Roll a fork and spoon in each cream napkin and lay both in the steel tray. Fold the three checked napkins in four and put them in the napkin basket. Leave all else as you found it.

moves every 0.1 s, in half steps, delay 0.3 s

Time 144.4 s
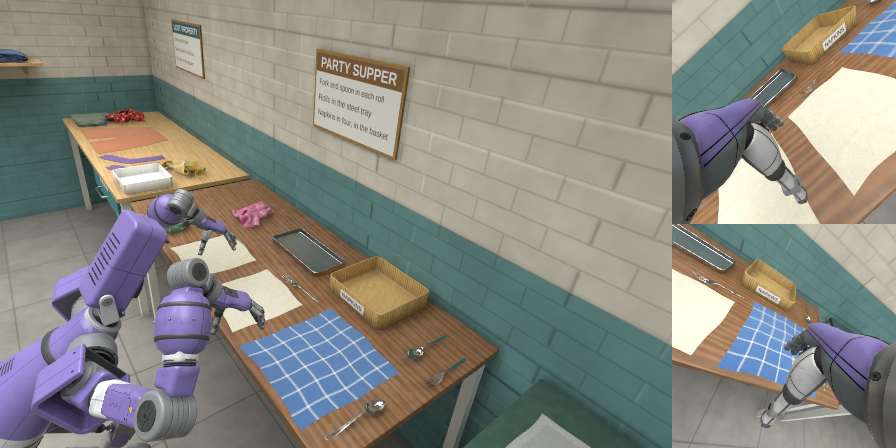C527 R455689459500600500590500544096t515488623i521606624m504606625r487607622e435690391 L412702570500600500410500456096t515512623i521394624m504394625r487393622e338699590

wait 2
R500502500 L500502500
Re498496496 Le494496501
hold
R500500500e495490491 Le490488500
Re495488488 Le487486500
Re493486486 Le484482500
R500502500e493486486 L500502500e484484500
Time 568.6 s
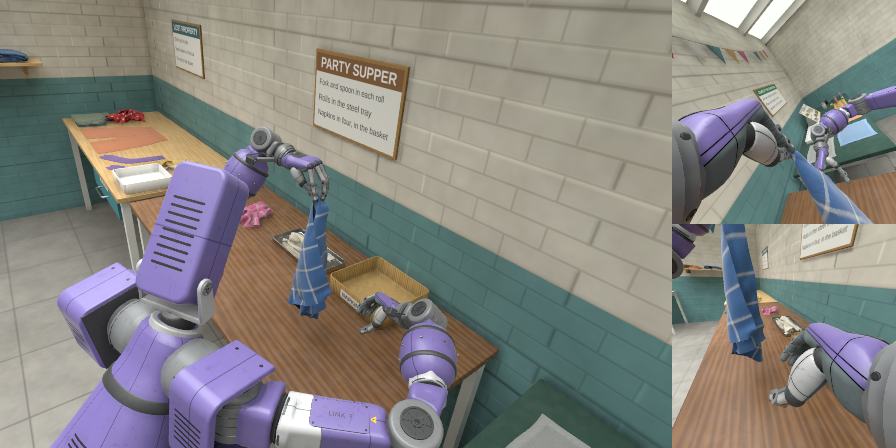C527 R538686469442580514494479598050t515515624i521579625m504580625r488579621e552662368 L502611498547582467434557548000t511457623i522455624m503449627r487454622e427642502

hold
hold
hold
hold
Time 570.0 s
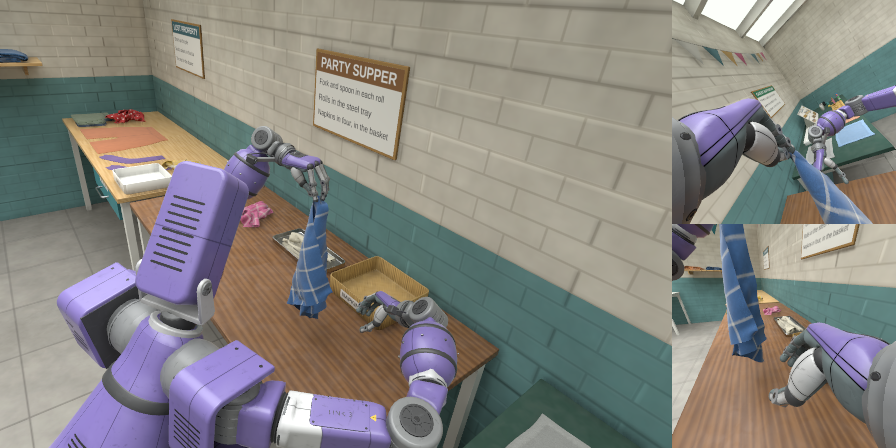C527 R538685470440579512494481598043t515518624i521576626m504576625r488576622e553662370 L502611498546582466434557549000t511457623i522455624m503449627r487454622e428641502

R497480529481500520500t500504500i500496500
R496478530481500520500t500498500i500501500e497484554
R496478530482500519500i500501500
R497476529482500522500
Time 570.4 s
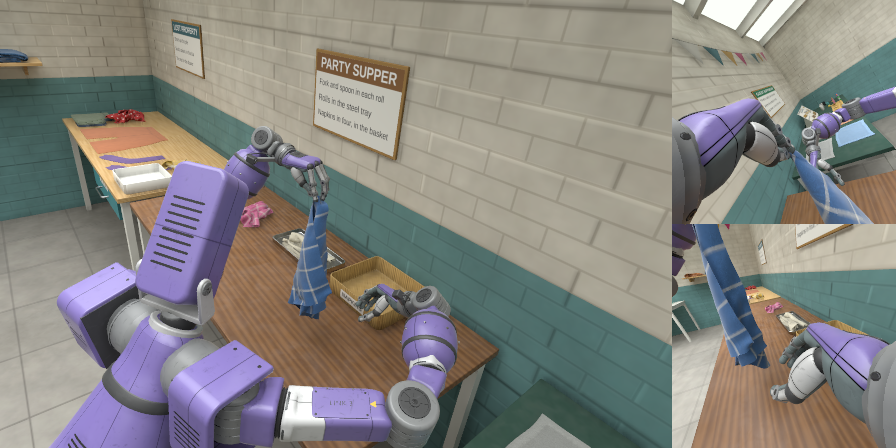C527 R537680475429571502496493600038t515521624i521573626m504575625r488575621e553661380 L502611498546582466434557549000t511457623i522455624m503449627r487454622e428641502

R497478529482500522500
R497482526482500519500
R497486523485498516500
R497488516488498511500
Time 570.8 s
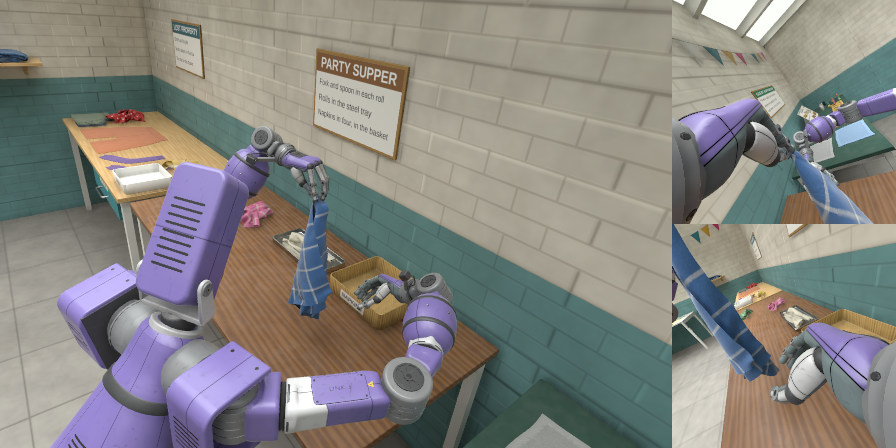C527 R536675481419559493496505600040t515520624i521574626m504575625r488575621e551659392 L502611498546582466434557549000t511457623i522455624m503449627r487453622e428641502

R498492512494500508500
hold
R499500502499500502500
R500500500
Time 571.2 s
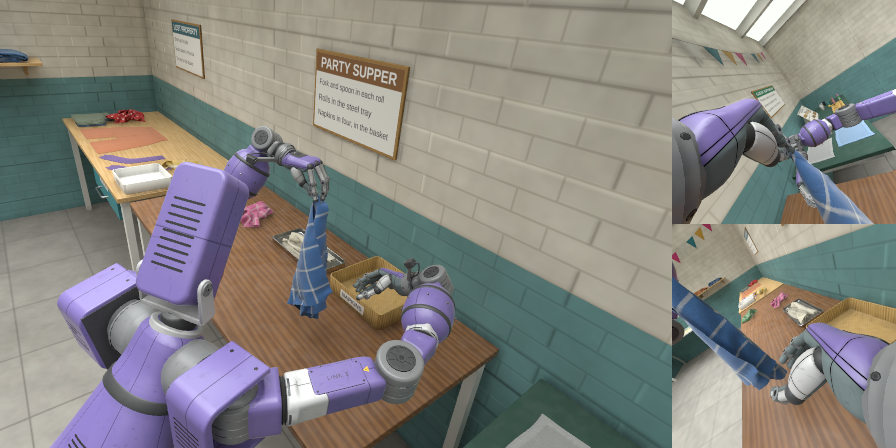C527 R536672484415550488494514599040t515519624i521574626m504575625r488575621e549658400 L502611498546582466434557549000t511457623i522455624m503449627r487453622e428641502

hold
hold
hold
R497498500i500499500
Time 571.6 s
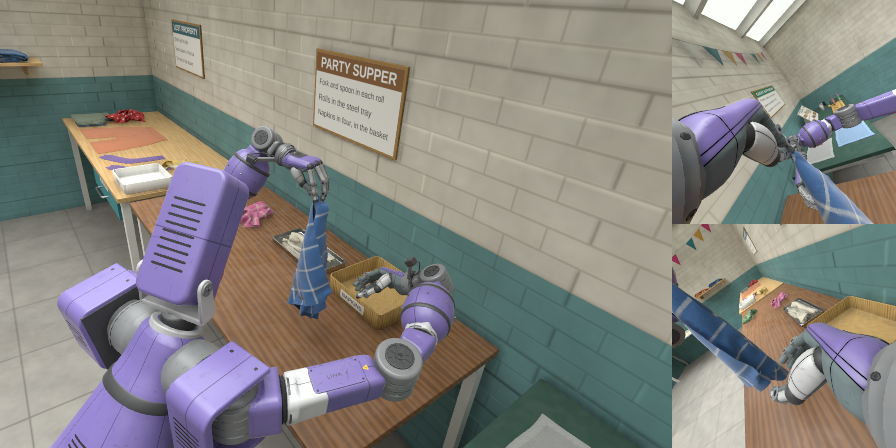C527 R536672484414550488494514599040t515519624i521574626m504575625r488575621e549658400 L502611498546582466434557549000t511457623i522455624m503449627r487453622e428641502

R492496504t500501500m500499500r500496500
R484492507502498501500t500506499i500496499
R474490510504494501500t500502500i500497500m500498500r500499500
R467490512504494501500t500502500m500499500r500499500
R463492511504492501500t501509498i500495499m500497499
R461494510504492501500t500499500i500499500m500500501
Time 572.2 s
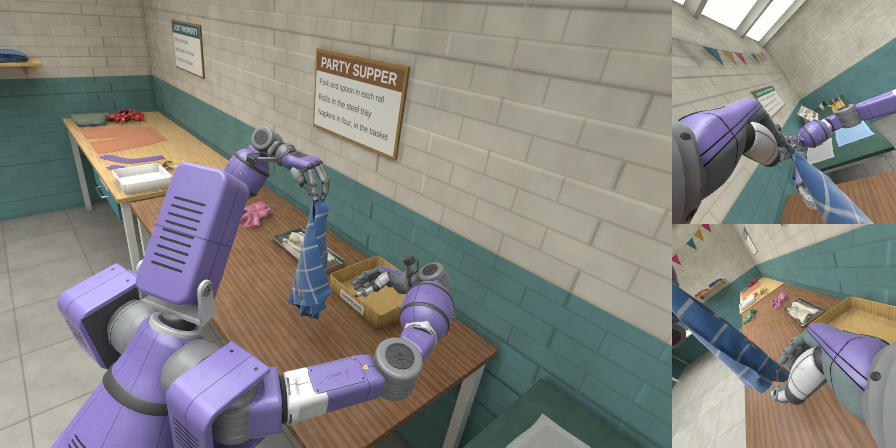C527 R533671485414549487493513599035t515523624i521572625m504574625r488571621e548658401 L502611498546582466434557549000t511457623i522455624m503449627r487453622e428641502

R462498505504494501500t500505499i500496499m500498500
R462502502503496500500t499496501i500502500
R463508498t500502500i500499500
R464514497t500497501i500503501m500499500
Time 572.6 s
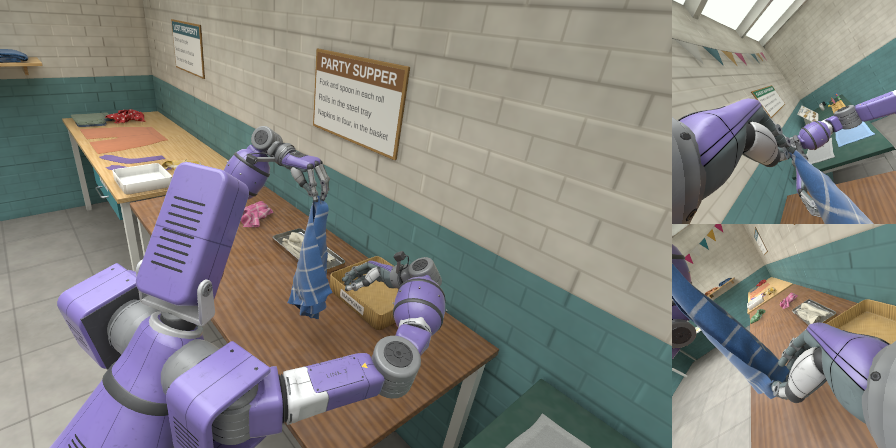C527 R525670487415550484487510599030t515526623i521569625m504572625r488571621e548658402 L502611498546582466434557549000t511457623i522455624m503449627r487453622e428641502

R468520492
R472520493
R479518494
R485514496
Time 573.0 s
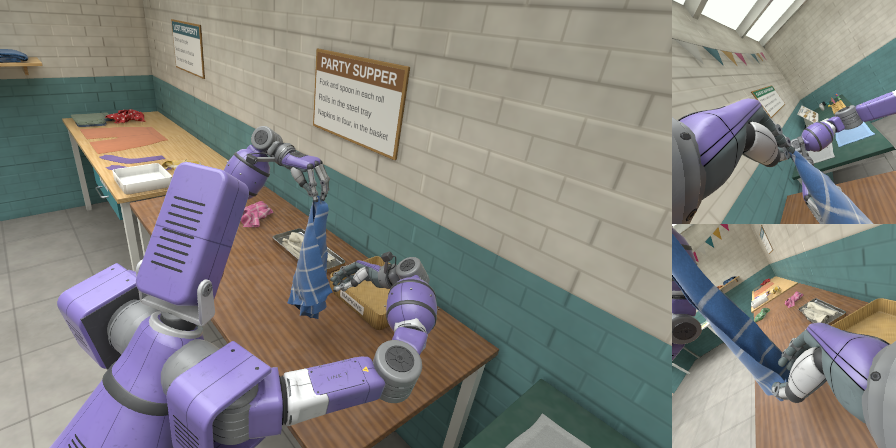C527 R518672487415550483486509599030t515525624i521569625m504570625r488571621e549660399 L502611498546582466434557549000t511457623i522455624m503449627r487454622e428641502

R493508496
hold
hold
hold
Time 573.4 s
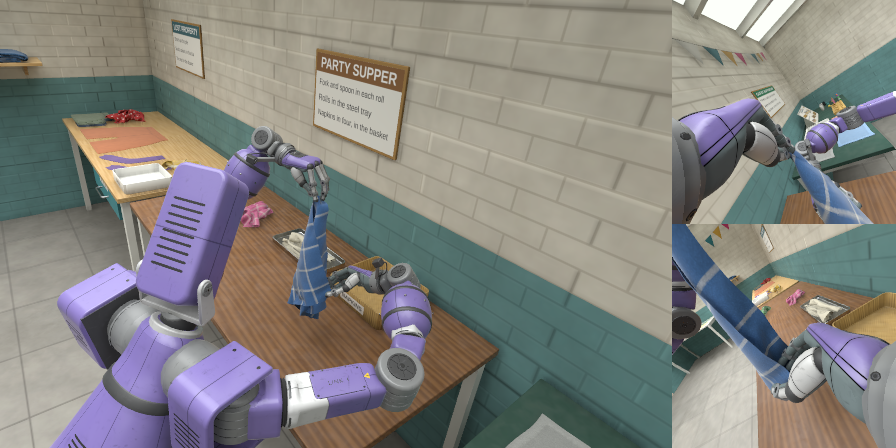C527 R514675486415550483486509599032t515524624i521570625m504570625r488571621e550662397 L502611498546582466434557549000t511457623i522455624m503449627r487453622e428641502

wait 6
Rt500503500i500496500m500497500r500497500
Rt500505500i500495500m500496500r500495500
Ri500494500m500496500
Rt500504500i500494500m500496500r500495500
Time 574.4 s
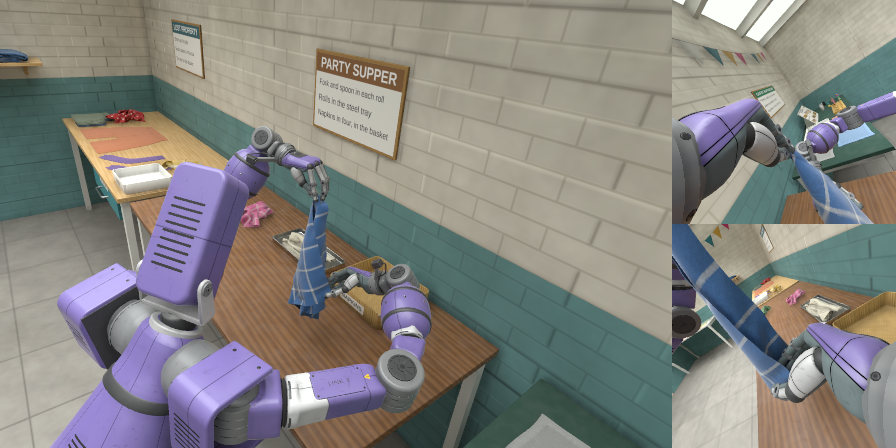C527 R514675486415550483486509599030t515524624i521570626m504569625r488570621e550662397 L502611498546582466434557549000t511457623i522455624m503449627r487453622e428641502

Rt500504500i500494500m500496500r500495500
Ri500494500m500496500r500495500
Rt500504500i500494500m500496500r500495500
Rt500504500i500494500m500496500r500495500
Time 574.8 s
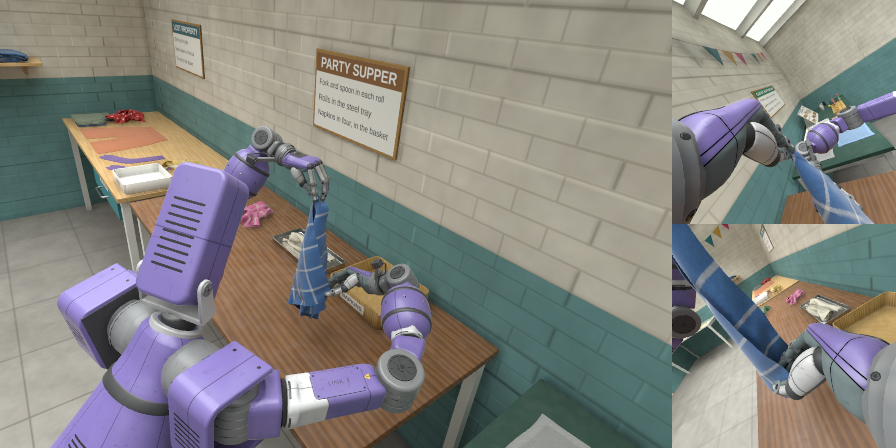C527 R514675486415550483486509599018t515530624i521562626m504564625r488563622e550662397 L502611498546582466434557549000t511457623i522455624m503449627r487454622e428641502

Rt500504500i500494499m500496500r500495500
Rt500504500i500494499m500496500r500495500
Rt500504500i500496500m500496500r500495500
Rt500504500i500497500m500495500r500495500
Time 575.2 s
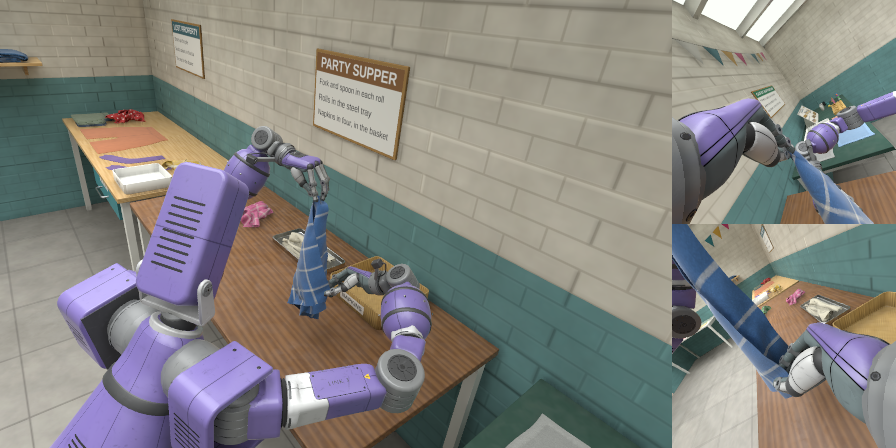C527 R514675486415550483486509599007t515535624i521554626m504559625r488557622e550662397 L502611498546582466434557549000t511457623i522455624m503449627r487453622e428641502

Rt500505500i500495499m500495500r500495500
Rt500506500m500495500r500495500
Rt500507499m500495500
Rt500506499i500497499m500495500
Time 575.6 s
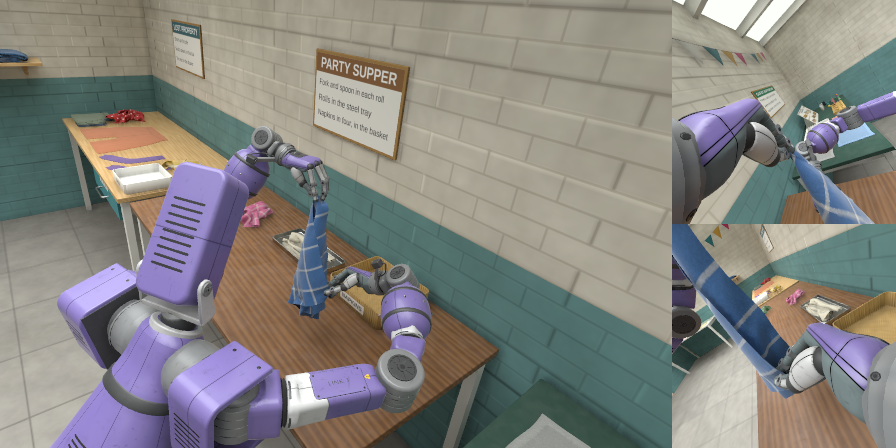C527 R514675486415550483486509599000t515538625i521551626m504553625r488551622e550662397 L502611498546582466434557549000t511457623i522455624m503449627r487453622e428641502

Rt501509497i499494498m500499499
Rt501518494i499489496m500498498
Rt502525490i498484494m501496497
Rt503526489i498484493m501495497
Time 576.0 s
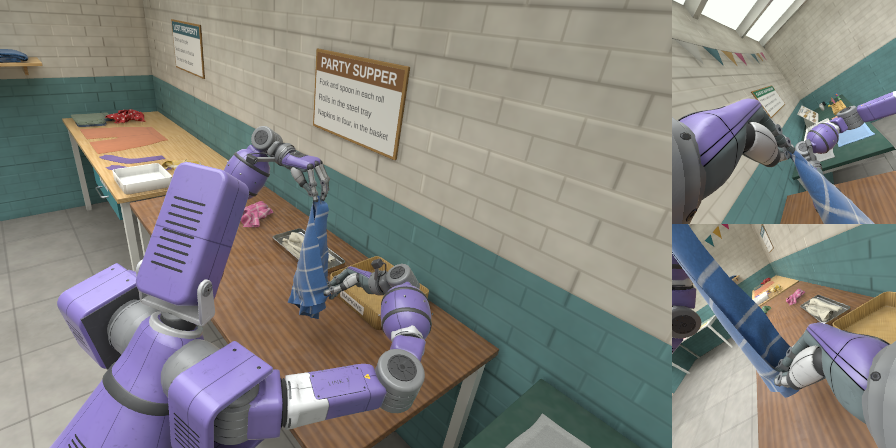C527 R514675486415550483486509599000t515539625i521551626m504549625r488547622e550662397 L502611498546582466434557549000t511457623i522455624m503449627r487453622e428641502

hold
hold
hold
Rt504523490
hold
